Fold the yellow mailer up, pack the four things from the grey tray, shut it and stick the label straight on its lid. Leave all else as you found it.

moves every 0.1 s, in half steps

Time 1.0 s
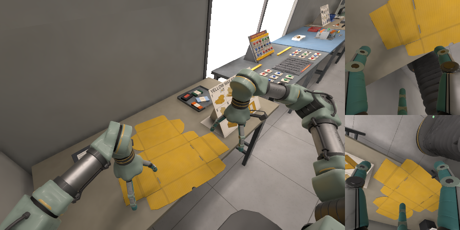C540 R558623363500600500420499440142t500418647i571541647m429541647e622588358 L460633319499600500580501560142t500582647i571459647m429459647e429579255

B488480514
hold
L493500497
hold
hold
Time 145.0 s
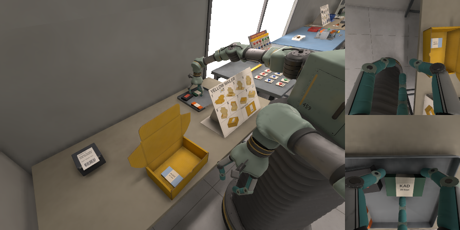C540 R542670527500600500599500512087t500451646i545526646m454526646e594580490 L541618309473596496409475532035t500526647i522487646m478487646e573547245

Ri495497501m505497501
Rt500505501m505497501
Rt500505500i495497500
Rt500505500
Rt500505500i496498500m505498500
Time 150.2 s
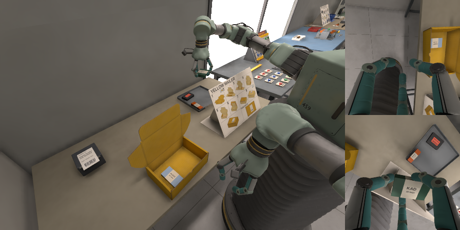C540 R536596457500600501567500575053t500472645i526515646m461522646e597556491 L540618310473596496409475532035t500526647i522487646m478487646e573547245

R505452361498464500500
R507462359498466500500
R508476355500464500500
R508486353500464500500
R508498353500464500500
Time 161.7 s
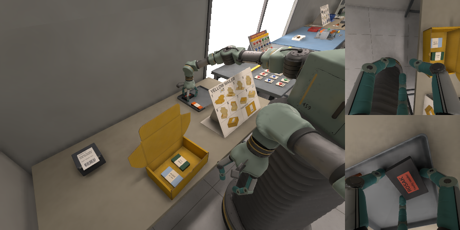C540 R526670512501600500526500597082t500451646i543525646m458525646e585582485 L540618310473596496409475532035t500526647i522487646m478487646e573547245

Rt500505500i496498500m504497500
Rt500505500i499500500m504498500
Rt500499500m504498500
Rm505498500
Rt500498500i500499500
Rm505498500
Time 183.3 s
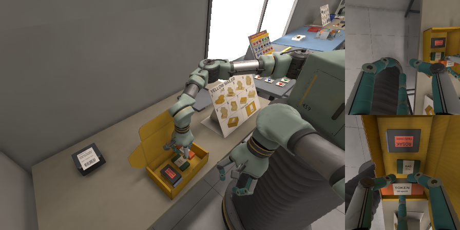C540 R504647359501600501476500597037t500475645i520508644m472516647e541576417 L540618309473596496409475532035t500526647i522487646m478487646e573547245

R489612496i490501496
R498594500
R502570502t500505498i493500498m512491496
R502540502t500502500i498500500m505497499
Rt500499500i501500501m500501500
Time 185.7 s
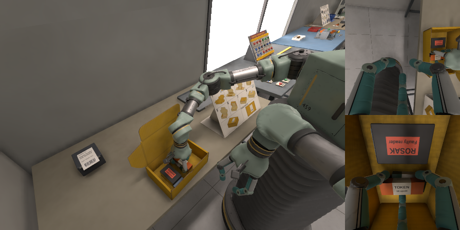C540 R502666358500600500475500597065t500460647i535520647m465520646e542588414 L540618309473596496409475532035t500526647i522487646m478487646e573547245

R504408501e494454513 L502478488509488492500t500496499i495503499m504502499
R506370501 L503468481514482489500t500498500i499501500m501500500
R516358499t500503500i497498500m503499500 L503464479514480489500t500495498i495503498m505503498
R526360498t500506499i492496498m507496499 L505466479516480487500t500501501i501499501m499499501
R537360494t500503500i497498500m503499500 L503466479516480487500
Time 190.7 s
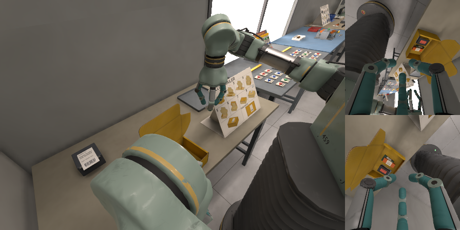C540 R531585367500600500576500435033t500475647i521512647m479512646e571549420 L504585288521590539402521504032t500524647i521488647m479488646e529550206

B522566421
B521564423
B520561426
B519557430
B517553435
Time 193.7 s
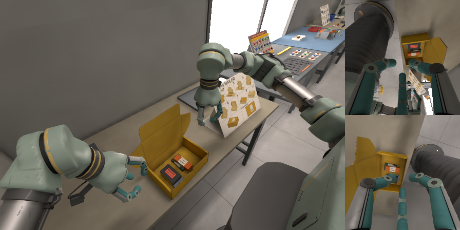C540 R528602364500600500541500409033t500475647i521512647m479512646e588565394 L469603305535590526413521545032t500524647i521488647m479488646e453566221

R502550500e498554498 L504550499e499554506
R502550500e498554498 L504550499e499556506
R502552500e498556498 L504552499e499556506
R504554499e498556498 L502552500e499556506
R504548499e498554498 L504548499e499554506
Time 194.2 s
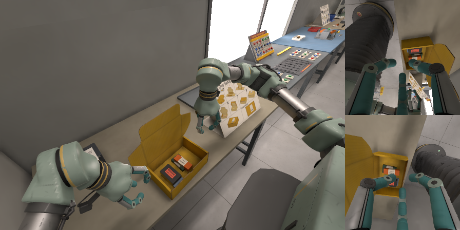C540 R528613364500600500541500409033t500475647i521512647m479512646e588575394 L469614304535590526413521545032t500524647i521488647m479488646e453577221

R504538499e498544498 L502536500e501546508
hold
hold
hold
hold
L504500499
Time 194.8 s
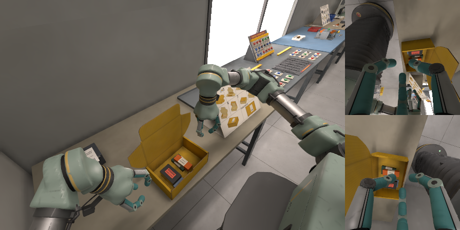C540 R528617364500600500541500409033t500475647i521512647m479512646e588581394 L469617304535590526413521545032t500524647i521488647m479488646e453582221

hold
hold
R495486517489508506500 L497484519501492492500
R488472537478516512500 L490470540502484486500
R482460552466524518500 L485458557501478480500
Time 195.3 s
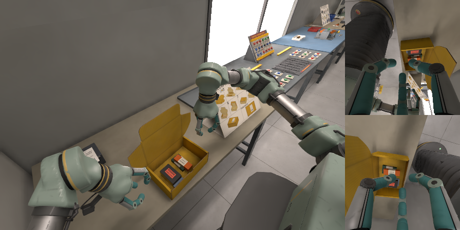C540 R527615366498600496538497408033t500475647i521512647m479512646e589581395 L469616306537589528412524542032t500524647i521488647m479488646e453582223

R482458560463526520500 L483456566502476477500
R482458560461526521500 L483454566502476475500
R482458560463526520500 L483454566502476475500
R481456558463526520500 L482454564502476475500
R481456558463526520500 L482454564502476475500
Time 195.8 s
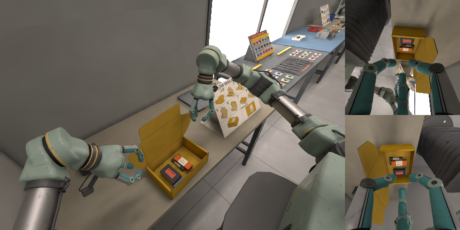C540 R522607377482594472523476406033t500475647i521512647m479512646e594586397 L465607320546581535412538528032t500524647i521488647m479488646e453581234

R481458558463526522500 L482454564502474475500
R481458558463526522500 L482452564502474475500
R481458556463526520500 L482452564502474475500
R481458556463526520500 L484454563502476477500
R479458554463526520500 L487460565502478477500
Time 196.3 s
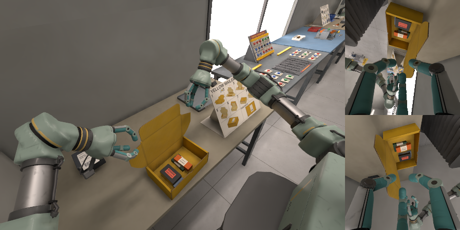C540 R517598388463580454512455412033t500475647i521512647m479512646e596590398 L461597333552572545416553513032t500524647i521488647m479488646e454579245

R474466549465526520500 L491470566503480481500
R452486530472520515500 L500492573502484486500
R433508511481514509500 L509512576
R439516498 L512518557
hold
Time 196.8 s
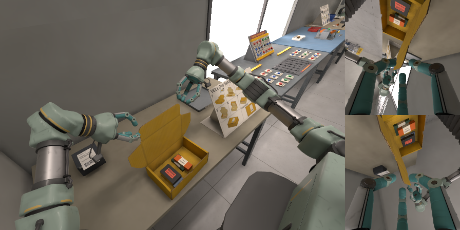C540 R507596394450567446506440420033t500475647i521512647m479512646e590593397 L460596348554567550420560506032t500524647i521488647m479488646e456579257

hold
R499498496
hold
hold
hold
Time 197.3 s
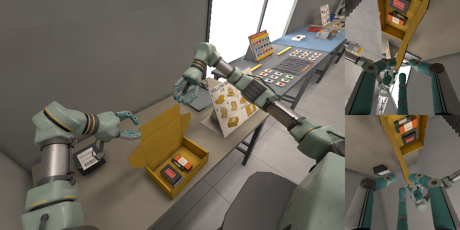C540 R505596394449567446505440420033t500475647i521512647m479512646e588593396 L461596349554567551420560506032t500524647i521488647m479488646e457580258

hold
R501500496 L502500498
L501500496
hold
R502498498
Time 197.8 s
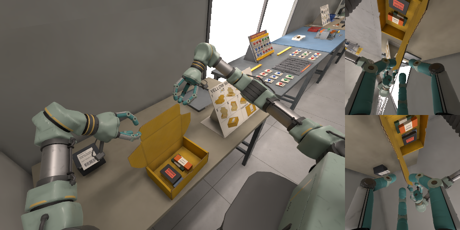C540 R505597394449567446505440420033t500475647i521512647m479512646e588594396 L460597349554567551420560505032t500524647i521488647m479488646e456580258

L502498498
hold
hold
R491512485 L514510510
R479526473498500498500 L526524522498502498500
R468538465 L536538533497502496500
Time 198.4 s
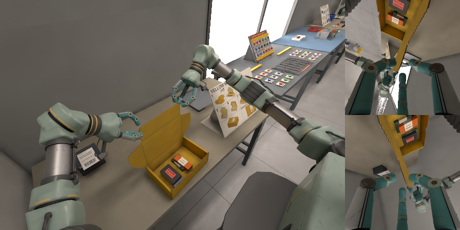C540 R503599392449567446505439421033t500475647i521512647m479512646e587595396 L462599351555567550421561505032t500524647i521488647m479488646e456581259

R465538463498498498500e467540487 L537540536497504496500
R475528474503490508500 L527530528509512503500
R485514482511480518500 L517516515518522511500
R492504491517470528500 L507502507529530517500
R497498494519466531500 L505498503532534519500
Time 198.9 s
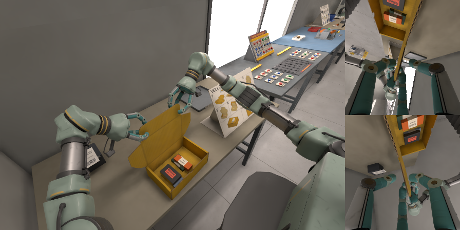C540 R498604388450565443519445419033t500475647i521512647m479512646e584601395 L466604356557565549419555521032t500524647i521488647m479488646e457585263

R498498498521464531500 L502498502534534521500
R498498498521466531500 L502498502532534521500
R498498498522466533500 L502498502534534521500
R499500496522466533500 L504500501532534521500
R501502496522466533500 L506502499534534521500
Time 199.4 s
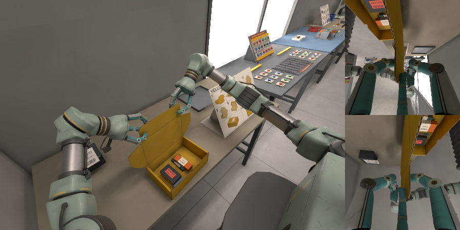C540 R498604388449563441546462420033t500475647i521512647m479512646e583600395 L466604357560563550421538547032t500524647i521488647m479488646e457587265

R503504495522466533500 L508504497534534521500
R503506495524470533500 L508506497534530523500
R503508495526474534500 L506508497535526527500i501502499
R505510495530478535500i500497500m501502500 L503510495536522531500i501503499m502498500
R505512495533484537500i500495500m502503500 L503512495536516533500i501504499
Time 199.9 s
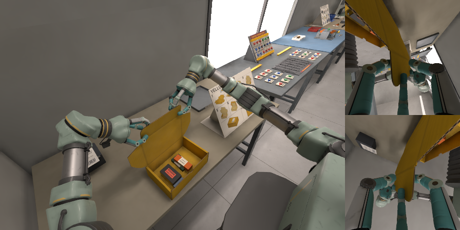C540 R498605387447561440568488428035t500475647i521516647m477510647e585603395 L467605357560561552429512569034t500524647i521484647m477490646e456589263

R505512495537488536500 L503514493538512534500i501505499m503497500
R505512495537492536500i501494499m504504500 L505514493538508534500m504496500
R507512493538496536500i501493499m505504500 L507514493538504536500i501507500
R509514492538498536500m506504499 L507514491537500538500m505496500
R511512490538500536500i501493499m506504499e541560503 L509510490537500538500i501506500m506496500
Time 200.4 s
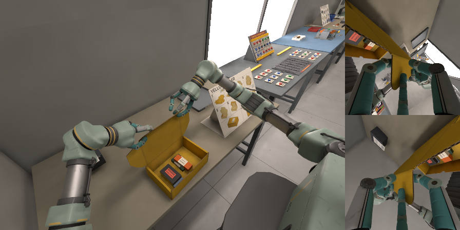C540 R499608386434559453570526434034t500475647i521513647m477511647e593611398 L468608356547559565435474571034t500524647i522487647m477489647e453595253

R511512490538502536500m506504499 L510510488537498538500
R511510490540506534500m506504499 L511510490535496539500m506496499
R511510490542510532500m506504499 L509512490533492539500
R511510490541512530500m506505499 L509512490531488541500m506495499
R509510490541512528500t500498500i502498500m504506500 L509512490529486540500t500502500i501502499m504494499
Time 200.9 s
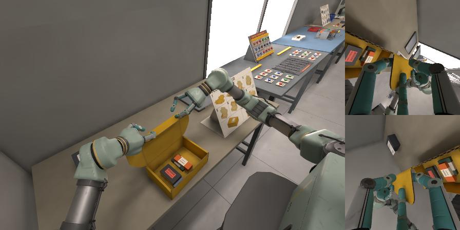C540 R500610385420553472558558443033t500475647i522511647m478512646e601621398 L469610355529553580444442559033t500524647i522489647m478488647e451600242

R509508494538514520500 L507508491520484537500m503494499
R510506498534516509500t500496500i504500499m501507500 L505506491510484533500t500504500i503500499m501493499
R509504503528520499500i503501499m500507500 L498504490498482527500t500504500i503499499m500493499
R509502505523520492500t500497500i503502499m500507499 L496502490492480524500t500504500i504498500m499493500
R509500505522520488500t500496500i504503499m499507499 L494500491488480522500t500504500i505497500m498493500
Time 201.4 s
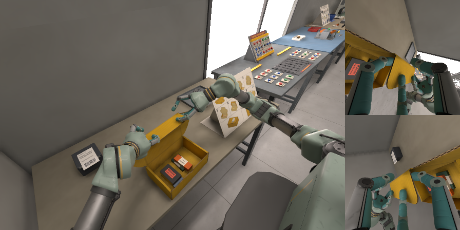C540 R501611385415553491550571450043t500471647i526513646m475516647e606623399 L468611353510553584450429550043t500529647i526487646m475484646e451598237

R509500505522520486500t500496500i505503499m498506499 L497500492488482522500t500504500i505497500m497494500
R507498505521516482500t500495500i506504500m497506500 L495498495484486523500t500504500i504496500m497494500
R503496504521510480500t500495500i504504501m497505500 L497496496481490521500t500504500m497495499
R501494504521506478500t500495500m497505500 L496494499479492522500t500505500i502497500m497495499
R501494504520506476500t500495500i502503501m496504500 L496494501477494522500t500505500i503497500m497496499e512442533
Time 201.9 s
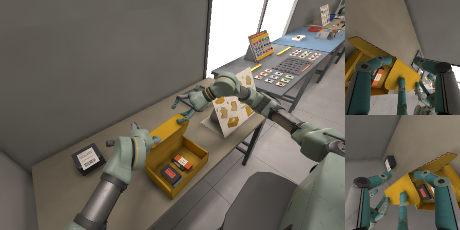C540 R502611387423563508554572456060t500463647i533518647m467521646e604613400 L467611352493563577457428555059t500536647i532482646m466479646e451590240

R500494502520506476500t500496500i502502500m496504499 L498494500477494522500t500505500i503497500m497496500
R500494502520504476500t500495500i504502500m496504499 L498494498477496522500t500505500i504497500m497496500
R498496502518498477500t500496500i504502500m496504500 L498494500477502520500t500504500i504498500m497496500
R497496505516490477500t500495500i504503500m497504500 L494496503476508516500t500504500i505498500m497496500
R495496507514484475500t500496500i504503500m497504500 L493498507476514514500t500504500i504498500m497496500
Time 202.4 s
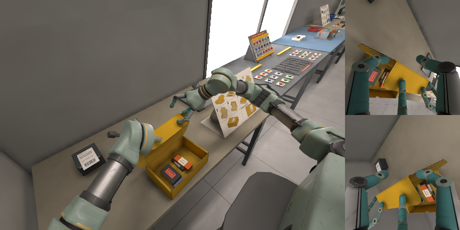C540 R502611388433572517564568464072t500457647i537521647m460523646e599602400 L466610352484572568465432564071t500542647i536479646m460476646e454580246

R493498507512482476500t500495500i504503500m497505500 L493498507476518512500t500505500i504497500m497496501
R493498507508480476500t500496500i504502500m497505501 L493498507477522510500t500505500i504497500m497496501
R491500508504478477500t500496500i504502500m497505501 L493500507476522504500t500504500i504497500m497496501
R493506509492474477500t500497500i504502500m498504501 L491506508478526491500t500503500i504498500
R492512513478472479500t500496500i504502500m498504500 L487512508478526479500t500504500i504498500m498496500
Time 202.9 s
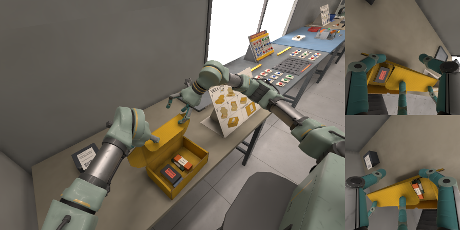C540 R501611390444582511579557477085t500451647i542524647m454527646e595595398 L464611353490582557478443579085t500549647i542475646m454473647e456575252

R492520515468472479500m499503500 L485520509479528469500m499497500
R492522515464474480500 L485522509478526465500m500498500
R496524511463484476500m502501500 L488524504474518466500m502499500
R499524504467494471500t500499500 L496524501470506466500m503500500
R504522499470508466500m504499501 L502520498467492471500m505500500
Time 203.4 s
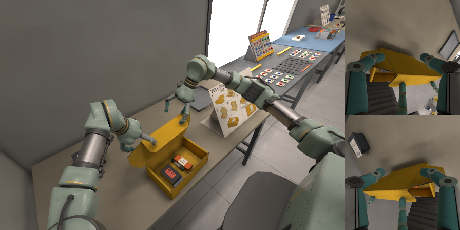C540 R500616392460590481591535477091t500448647i545526647m451529646e588593396 L462616354519590539478465591091t500552647i545474646m451472646e458577261

R505520495476518465500m505499501 L505518495465482475500m505501500
R507516493481528469500m506499501 L507514495466472481500m506501500
R506514489485536470500m505498500 L511514494469466485500m505502501
R506512485487540472500m504498500 L515512493471460487500
R503510481487542472500m503496500 L520510497473458486500m503504501
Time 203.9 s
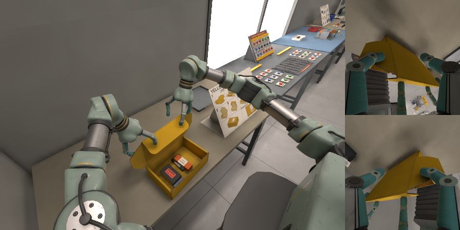C540 R502619390476594475589511455089t500448647i546524647m456530647e582589393 L464619353526594524456489589089t500552647i546475646m456470647e462576270

R498510474484542474500i500502500 L526510500473458484500
R492510467482540475500m502495500 L534510507475460482500i498497501m502505500
R486510454475530474500i496503500m502494500 L547510512474472478500m502506500
R481512446473518474500i494503500 L554512517473482474500i494497501
R482508454479508481500i492502500 L547508514480492479500i492498500
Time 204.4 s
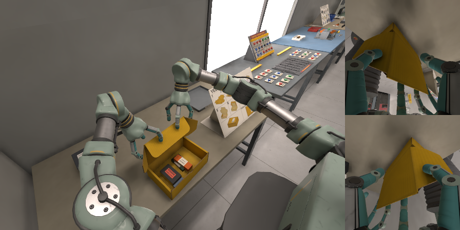C540 R501621384486593466579490439093t500448647i554524646m458530646e575588389 L469621354533593514440509579093t500552647i554475647m458470646e466576277

Ri489501501m500493501 Li488499500m499507500
Ri487501501m499493501 Li486500500m498507500
Ri485500501m498493501 Li485500500m497507500
Ri484501500m497493500 L508500501i484499500
Ri484501500m497494500 Li484499500m497505500
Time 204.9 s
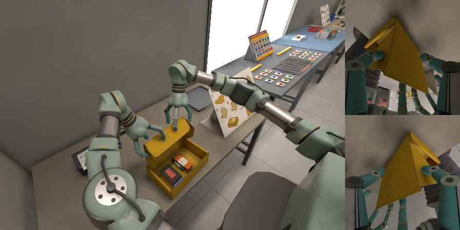C540 R499622381490592461578483439089t500448647i550524646m457525647e571588387 L473622355538592510440517578089t500552647i550476646m457475646e468576281

Ri484502500m497495500 Li484498500m497504500
Ri485503500m497495500 Li484497500
R504500485505504503500i484504500m497495500 L513500496503498504500i483497500m497504501
R512500476510504509500i484504499m497495500e521530517 L522500486510500509500i483496500
R520506464509498507500i483504499m497495500 L533506478508504509500i482496499m498504500
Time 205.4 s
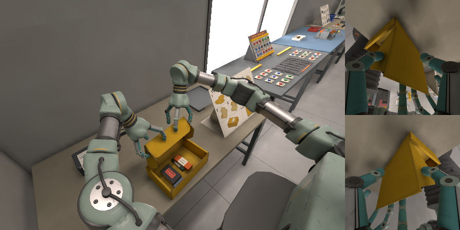C540 R500622380488593464578486439090t500448647i548525647m455526647e573589389 L473622354536593511440513579090t500552647i548475647m454474647e467576279

R525516455502490498500 L542514475498514500500i482496499
R526528449493480485500i483504499 L548526472485522492500i482497499m499504500
R529540444488474478500i482503499 L554540469478528489500i481497499
R531548442492474479500 L556548468481528493500
R531552444500478490500i482502499m499494500 L555554466490524502500i480499498m500505500
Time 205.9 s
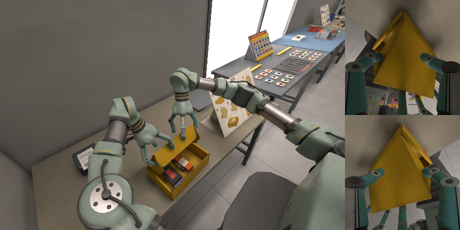C540 R506627373501592461584478450092t500448647i547528646m453527646e574592390 L480627348539592499453521585092t500552647i547471647m453472647e466578278

R532552446512484502500i482500499m500493500 L551552467502516512500m501506500
R529550453523490516500i481498499 L545550468516508522500i480503498m502507500
R526546459531496527500m501492500 L542546471527504530500
R522544464534500533500i481496499m502491500 L536544474536502533500i480505499m503509501
R521542468534500535500i481495499 L533542478538500534500i480506499m504510501
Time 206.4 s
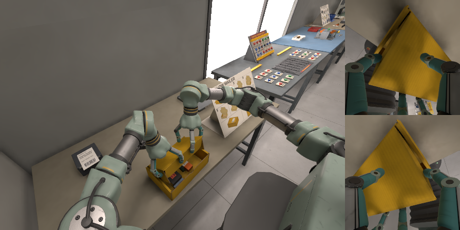C540 R513637365496597474590492456093t500448647i546531646m453528646e581601394 L488637341525597503459507591093t500552647i546469646m452471646e460581270

R517542471537502536500i481494499m503490500 L529542481538500532500i479507499m505510500
R516542473538500534500i480493498 L528542483536500534500i480508499
R514540475539500530500i480492498m504491500 L526540486531500537500i479508499m506509500
R513534480536498520500 L522534486522502535500m506508500
R512526486528494508500i480493498m504493500 L514526489509508527500i479507498m507507500
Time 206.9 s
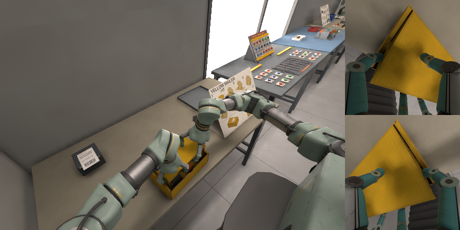C540 R516646362476597502589523461089t500448647i545528646m453523647e588607396 L491646337498597524463477590088t500552647i545473647m453477647e457583262

R511516494515488491500i480493498m505495500 L507516491492514515500
R510506500502482477500m504496500 L500506490478518504500m506503499
R514498502492478467500 L498498488467522495500i482505498m504502499
R518492501490476463500i486495499m501499500 L499492482462524490500m502500499
R528492495487478462500i490496499m501500500 L504494473462522488500i489504499m501499500
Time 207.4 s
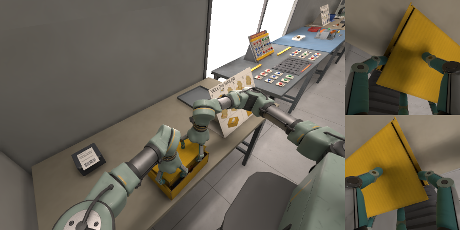C540 R519647363492600501596508473084t500443646i535525646m455520647e585602396 L490647334499600508476492597082t500556646i535475647m456478646e460579267

R535500490488480464500t500505500i494496499m501501500 L508500464463522488500i493503499m501498500
R537512490491484469500i497497500m502501500 L510512464470516491500t500494500i496502499m502498500
R531524491t500510501i501499500m503501500e491514497 L509524468479512493500t500491500i500500499m502499500
R521526492496494488500t500508501i510503501m502503500e494522499 L509524478t500492500i511498501m500499500
Rt500506501i513504501m500504500 L506516487i514497501m498498500
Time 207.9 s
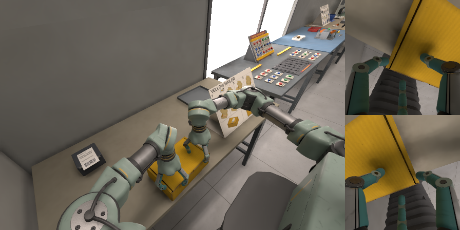C540 R525650362508600496598492482080t500449647i536523647m456524647e583601395 L491650328504600492485508598079t500550646i535477646m457476646e461579270

R505496495t500504500m499503500 L503494493i512497501
R504468497 L502466498t500500501i507498500
R507454515t500505500i501500500m501500500 L494440491t500499500i501500500m501500500
R515452550t500500499 L482418479t500501500m501501500
R524464581t500502500i498499500m502499500 L468408465t500498500i498502500m503502500
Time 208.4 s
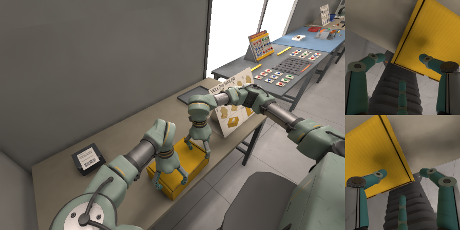C540 R527645365509600495598491482083t500453646i543525647m456525647e584597395 L490642327504600492485509598084t500549647i543475647m456475646e461575268

R529474603t500499500m502498500 L461404458t500493499i491505499m509505499
R530478608t500501500m501499499 L465418463t500497500i497502500m503502500
R531480610t500507499i492495499m508495499 L478446475t500501500i500499500m499500500
R528484593t500501500i497498500m503499500 Li503498500
R518488560t500505500i493496499m508496500 Lm498499500
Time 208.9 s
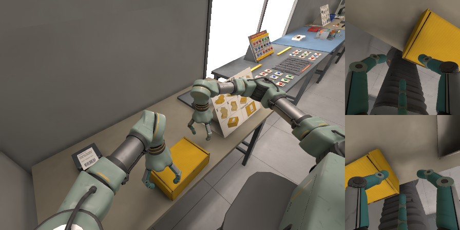C540 R532641386508600495598491482072t500457646i538522647m462522646e596591398 L485630321504600492485509598079t500547647i541476646m459476646e461566259

Rt500497500i502501500m499501500
Ri502501500m498501500
Rt500497500
R502498498
R502498498
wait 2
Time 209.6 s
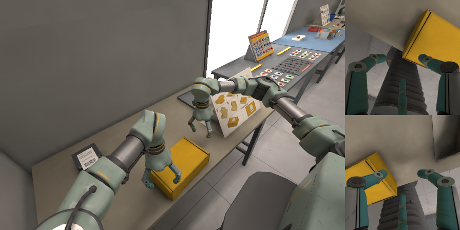C540 R533641388508600495598491482075t500454646i539523647m461523646e597590399 L484630321504600492485509598079t500547647i541476646m459476646e461566259

L502500502502502498500
L507504505503504495500
L510508511507508491500e496510503
L515510516512512486500e494514501
L520514523515516481500e492520499
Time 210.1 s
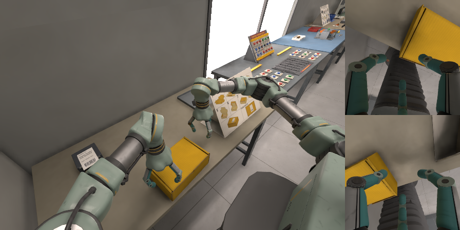C540 R532641388508600495598491482075t500454646i539523647m461523646e597590399 L486631323509599495490506599079t500548647i541476646m459476646e461567259

L525516530520520476500e488530498
L530518535526522471500e488532498
L534516543531524468500e485538494
L537514549539524465500e482544491
L538508557545522464500e482546489
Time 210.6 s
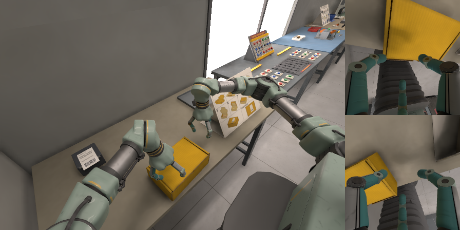C540 R532641388508600495598491482075t500454646i539523647m461523646e597591399 L492635331527596509504490599079t500548647i541476646m459476646e458573257

L537502561551520463500e482550489
L534496567557516464500e482556487
L526488571561512463500e481560483
L515480575565506467500e481566481
L501472577568498468500e482566479
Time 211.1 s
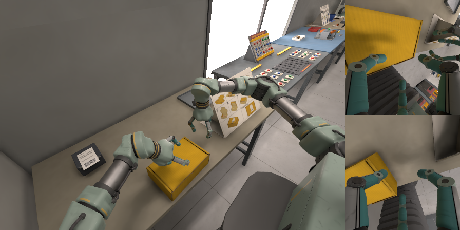C540 R532641388508600495598491482075t500454646i539523647m461523646e597590399 L499633347553574541507448585079t500548647i541476646m459476646e455583254

L483468578570488472500e484566476
L464464577571480476500e486568474
L441462573570470480500e487568474
Re496500499 L420466566567462487500e489566471
L398472556561452492500e493564469
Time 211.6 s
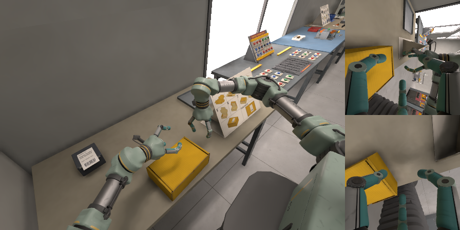C540 R532641388508600495598491482075t500454646i539523647m461523646e597590399 L489626363551538577486415551079t500548647i541476646m459476646e452595248

Re498502498 L377482543556446497500e495564468
L359492530547438502500
L346504514539434506500
L340518498530430509500
L339530480520430513500e501554469
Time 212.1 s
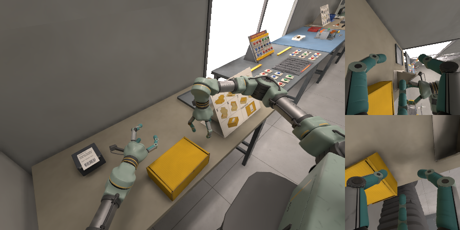C540 R532641388508600495598491482075t500454646i539523647m461523646e597590399 L459625369512513598474405515079t500548647i541476646m459476646e451607241

L340540466513430514500e503550467
L346550451503432516500e503546471
L354558439497434517500e505546469
L367562431490440516500e505540471
L380564427486444514500e506534473
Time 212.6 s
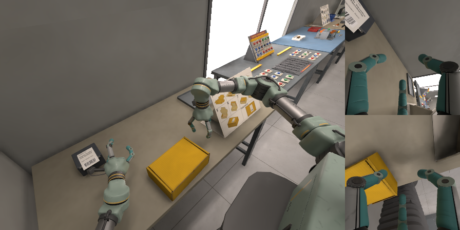C540 R532641388508600495598491482075t500454646i539523647m461523646e597590399 L428636358467511594481402505079t500548647i541476646m459476646e451615234

L396562426482450513500e505528479
L413556427482454511500e505524481
L428552431481460509500e504520487
L443544439483468509500e504518489
L455536449485474507500e503512493
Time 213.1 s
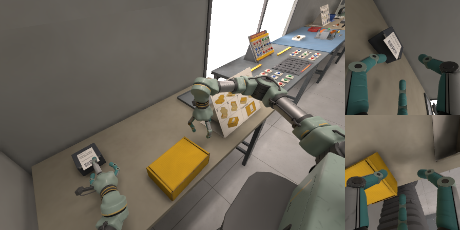C540 R532641388509600495598491482075t500454646i539523647m461523646e597590399 L411648344441518579486402512079t500548647i541476646m459476646e452620229

L467526459487482504500e503512493
L479516473492488503500e502508500
Re494508499 Le501504504
L497500494498496500500
hold
